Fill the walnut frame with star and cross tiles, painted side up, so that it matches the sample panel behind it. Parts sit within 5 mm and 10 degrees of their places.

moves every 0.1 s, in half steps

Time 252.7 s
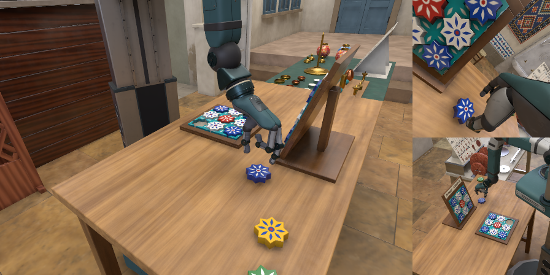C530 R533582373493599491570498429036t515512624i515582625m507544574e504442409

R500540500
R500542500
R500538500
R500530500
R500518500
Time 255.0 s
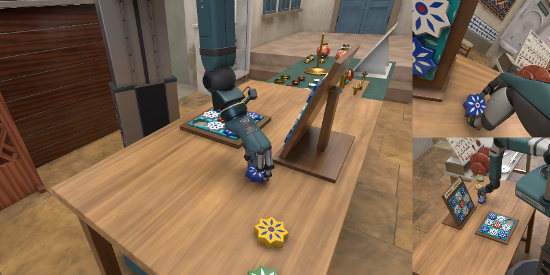C530 R532592372515599504539498408029t515517624i515577625m507544568e502454407

R494502499508530477500
R496502501506522484500
R497494500503512490500
R498478501
R496466505
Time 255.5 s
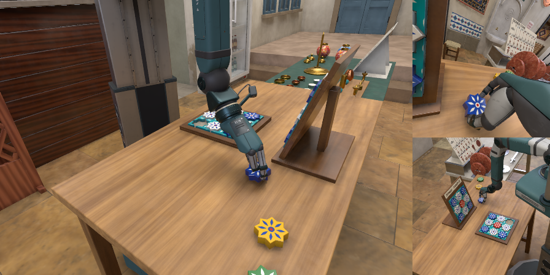C530 R532590373529596505522498403028t515517624i515577625m507544567e501454407

R490460517
R483460534500496503500
R475466555500494503500
R465478572500494503500
R459492584500492503500
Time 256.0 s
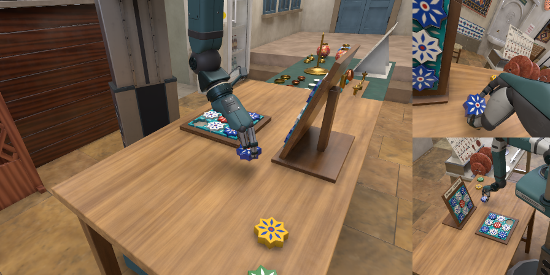C530 R527582381527596505525498403028t516517624i515577625m507544567e501444407

R456498589499492506500
R455500592501490504500
R457500590500490503500
R457502590500490503500
R455502592500490503500
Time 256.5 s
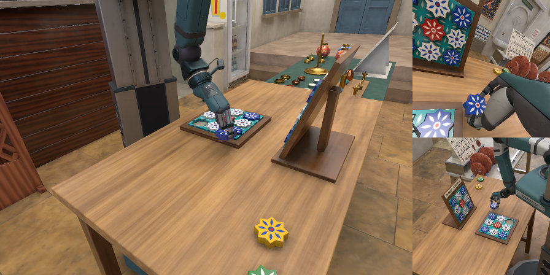C530 R515581405523597506533498406028t516517624i515577625m507544567e504447409

R455500592500488503500
R455500592499488506500
R456502593498486504500
R459504586500486503500
R463510579500486503500
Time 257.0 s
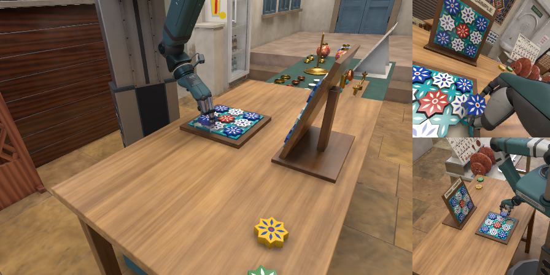C530 R502581429519598507543498410028t516517624i515577625m507544567e509458413

R470514564500488503500
R478516545500490503500
R489512525
R495504511
hold
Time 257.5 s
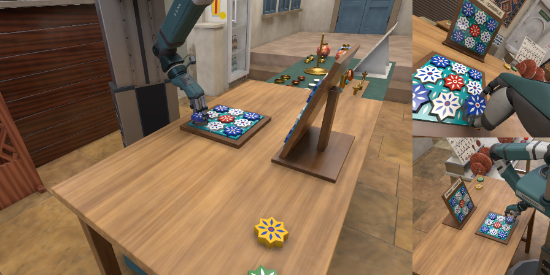C530 R496584442516598508551498414028t516517624i515577625m507544567e511468417

R500500500500500500500
hold
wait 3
R500506500
R502512499
R502514499500498500500
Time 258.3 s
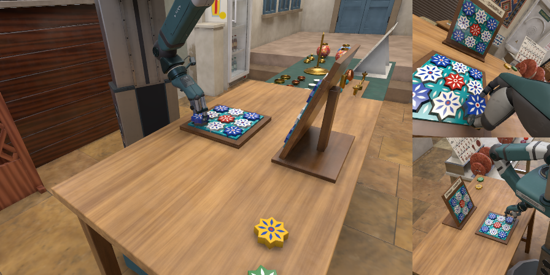C530 R496586442516598508551498414028t516517624i515577625m507544567e511469418

R500512500
R499510498
R499508498500500500500
R499506498
R500504500
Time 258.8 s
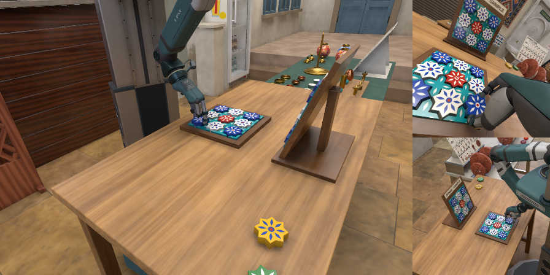C530 R496588441516598507551498414028t516517624i515577625m507544567e510471418

hold
hold
hold
hold
hold
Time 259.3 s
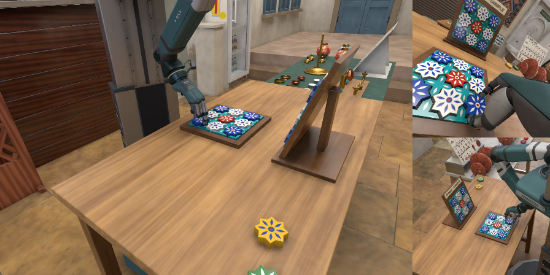C530 R496589441516598507551498414028t516517624i515577625m507544567e510471418

Rt500503500i500497500
Rt500501500i500499500
Rt500498500i500502500
Rt500496500i500504500
hold
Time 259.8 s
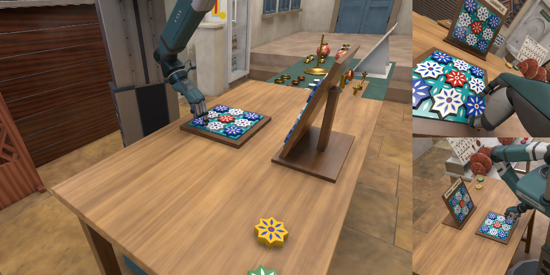C530 R496589441516598507551498414032t515514624i515579625m507544567e510471418

Rt500497500m500500501
Rm500500504
Rm500500505
R500498500i500501500m500500505
R500494500
R500488500m500500502
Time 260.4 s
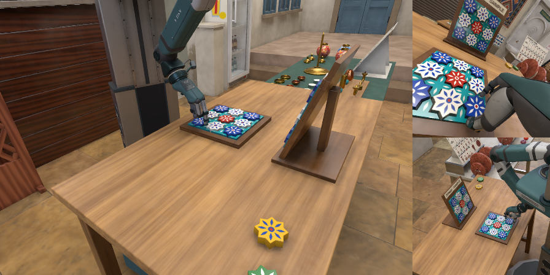C530 R496588441516598507551498414035t515512624i515581625m507544573e510471418

R500480500
R498474501
R498472501
R500478500
R500490500
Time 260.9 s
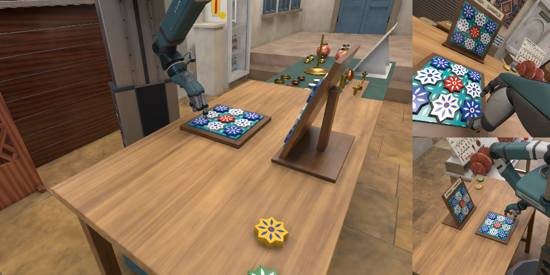C530 R496582442516598507551498414035t515512624i515582625m507544574e511466417

hold
hold
R494486499502506499500t500488500i501512500
R489472498502512496500t500477499i501523499
R479460498505520494500t500478499i501522499
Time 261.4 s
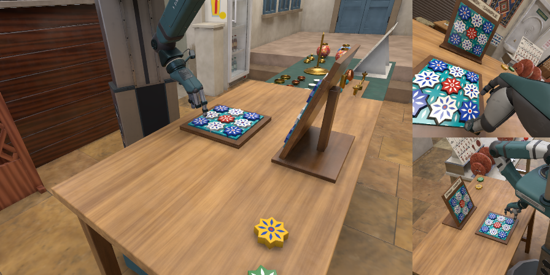C530 R495579441517598508548498412051t515503625i515593626m507544574e510464416

R473452497506526491500t500485498i500513498
R476446498506524491500
R482446498504518495500
R492466499
R497488500
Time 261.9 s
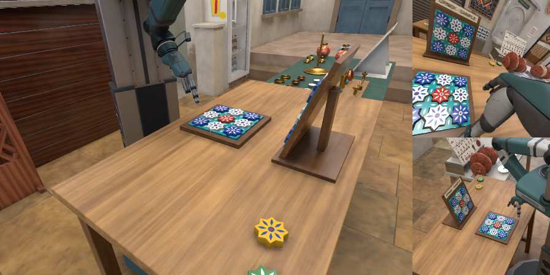C530 R490566441524597508532500405072t515488623i515606624m507544574e505457410

R500500500500500500500
hold
hold
hold
hold
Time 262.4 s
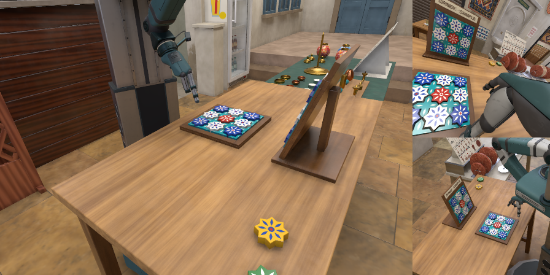C530 R490566441524597508532500405072t515488623i515606624m507544574e505457410

hold
hold
